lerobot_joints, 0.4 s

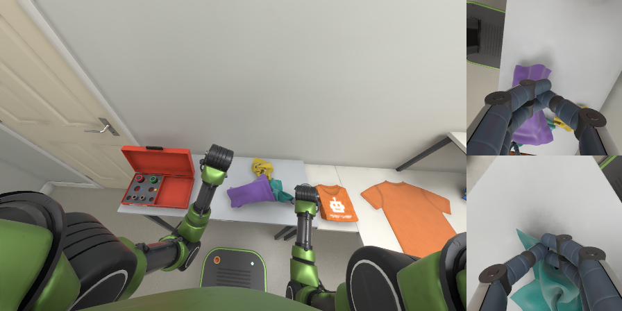R joints 9 -13 112 -19 -64 -150, 433 -311 49, 0 0 -100, -80 60 0, 0, tips 0 -5 145, 12 5 148, -12 6 147. L joints -26 6 130 -22 -101 -156, 457 84 253, 0 0 -100, 99 17 0, 0, tips 0 0 143, 12 -1 145, -12 -1 146. Torso joints 685. Base. Camera 105 5 881, 59 5 -81, 8 -100 0
{"right_j1.pos": 9.3, "right_j2.pos": -12.7, "right_j3.pos": 112.3, "right_j4.pos": -19.1, "right_j5.pos": -64.1, "right_j6.pos": -149.6, "right_grip.pos": 0, "right_thumb_x.pos": 0.0, "right_thumb_y.pos": -4.8, "right_thumb_z.pos": 145.1, "right_index_x.pos": 11.5, "right_index_y.pos": 5.0, "right_index_z.pos": 147.5, "right_middle_x.pos": -11.5, "right_middle_y.pos": 6.0, "right_middle_z.pos": 146.7, "left_j1.pos": -25.8, "left_j2.pos": 5.6, "left_j3.pos": 130.4, "left_j4.pos": -22.3, "left_j5.pos": -100.6, "left_j6.pos": -155.6, "left_grip.pos": 0, "left_thumb_x.pos": 0.0, "left_thumb_y.pos": -0.2, "left_thumb_z.pos": 143.1, "left_index_x.pos": 11.5, "left_index_y.pos": -0.6, "left_index_z.pos": 145.1, "left_middle_x.pos": -11.5, "left_middle_y.pos": -1.2, "left_middle_z.pos": 145.6, "t1.pos": 684.6, "forward.pos": 0.0, "left.pos": 0.0, "turn_left.pos": 0.0}

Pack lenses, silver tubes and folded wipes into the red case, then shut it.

{"right_j1.pos": 13.9, "right_j2.pos": -12.6, "right_j3.pos": 112.4, "right_j4.pos": -17.3, "right_j5.pos": -63.3, "right_j6.pos": -153.3, "right_grip.pos": 0, "right_thumb_x.pos": 0.0, "right_thumb_y.pos": 16.0, "right_thumb_z.pos": 133.0, "right_index_x.pos": 11.5, "right_index_y.pos": -14.0, "right_index_z.pos": 138.1, "right_middle_x.pos": -11.5, "right_middle_y.pos": -11.1, "right_middle_z.pos": 138.5, "left_j1.pos": -24.0, "left_j2.pos": 4.6, "left_j3.pos": 131.4, "left_j4.pos": -21.6, "left_j5.pos": -100.1, "left_j6.pos": -156.4, "left_grip.pos": 0, "left_thumb_x.pos": 0.0, "left_thumb_y.pos": -10.6, "left_thumb_z.pos": 136.7, "left_index_x.pos": 11.5, "left_index_y.pos": 8.2, "left_index_z.pos": 140.4, "left_middle_x.pos": -11.5, "left_middle_y.pos": 8.2, "left_middle_z.pos": 140.1, "t1.pos": 684.6, "forward.pos": 0.0, "left.pos": 0.0, "turn_left.pos": 0.0}
